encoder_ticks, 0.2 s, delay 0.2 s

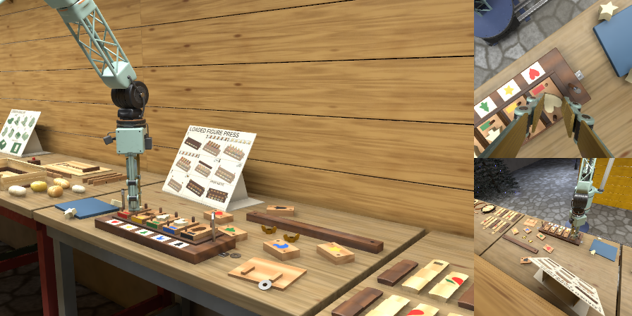R joints -10 45 98 0 37 -128, 828 140 918, 0 0 -100, 67 74 0, 40. Torso joints 146. Base. Camera -4 -1063 1306, 73 66 -17, 67 -74 -1
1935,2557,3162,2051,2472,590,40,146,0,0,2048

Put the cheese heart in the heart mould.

1935,2557,3163,2051,2472,590,55,146,0,0,2048
